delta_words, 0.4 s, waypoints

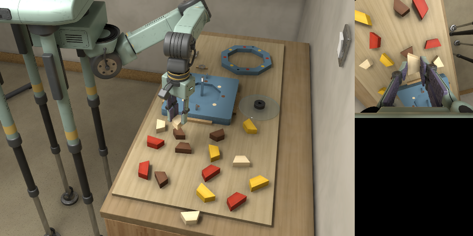R 2 769 909, 0 100 -1, -82 1 58, 29. Base. Camera 1771, 0 65 76, 100 0 0

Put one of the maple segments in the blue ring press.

R right 60 up 20 away 112 tipaway 1 ccw 28 tipleft 1 close 10 B500500500
